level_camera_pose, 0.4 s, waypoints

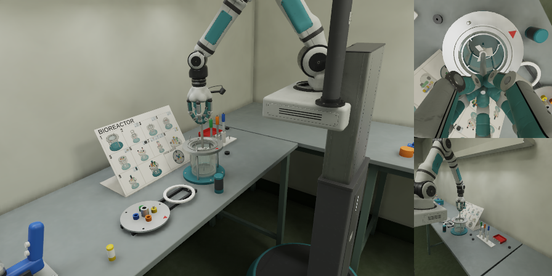R -41 410 1201, 1 100 0, -68 1 -73, 6, tips 0 -11 147, 11 -4 146, 7 9 147, -7 9 147, -11 -4 147. Base. Camera 673, -1 38 92, 100 4 0
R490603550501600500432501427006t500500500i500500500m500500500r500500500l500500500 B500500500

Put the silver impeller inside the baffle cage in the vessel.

R490613550500600500432500427000t500513492i489504494m489484488r509486490l513505491
